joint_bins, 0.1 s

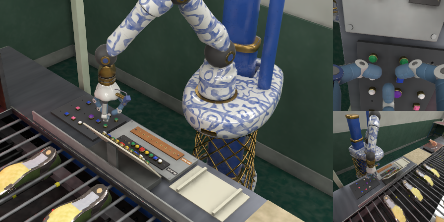R joints 25 30 -27 115 18 38 -21, 336 -310 32, -2 -3 -100, 74 -67 1, 23, tips 0 -19 132, 17 9 133, -17 10 133. Torso joints 464. Base. Camera 1563 471 1068, -75 -34 -57, -42 91 2

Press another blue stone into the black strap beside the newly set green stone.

136 133 125 121 133 131 115 41 128 128 128 128 128 128 128 128 128 128 128 128 128
